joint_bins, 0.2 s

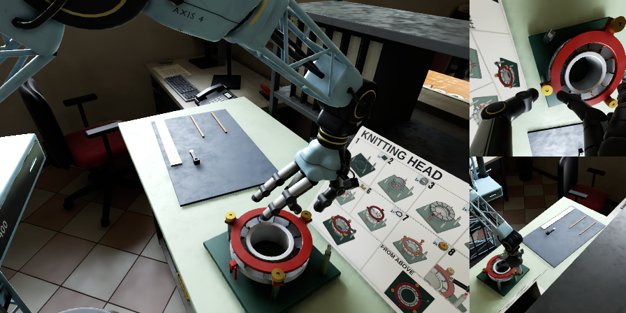R joints 29 53 38 85 -33 62 -161, 789 -77 138, -12 0 -99, -99 2 12, 34, tips 0 -30 176, 30 124 157, 0 27 178, -30 124 157. Torso joints 580. Base. Camera 476 -516 632, 23 79 -57, 96 -28 0

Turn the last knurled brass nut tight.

128 128 128 128 128 128 127 56 128 128 128 128 128 128 128 128 128 128 128 128 128 128 128 128
